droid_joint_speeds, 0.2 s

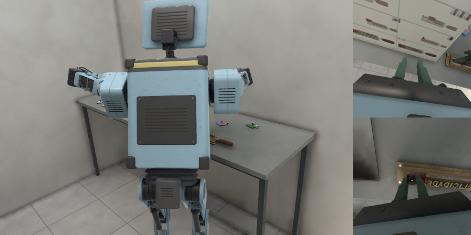R joints 110 22 -107 117 -100 76 116, 365 -55 43, 0 -1 -100, -32 -95 1, 22. L joints 133 62 -123 139 -128 47 58, 435 186 148, 51 -35 -79, -56 -83 1, 27. Torso joints 442. Base. Camera -1142 -196 701, 92 14 -36, 12 -99 -6

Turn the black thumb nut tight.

[-0.10, 0.02, 0.07, -0.01, -0.06, 0.07, 2.01, 0.89, -0.03, -0.01, -0.01, -0.01, -0.02, -0.01, 0.00, 0.75, 0.005, 0.000, 0.000, 0.00]
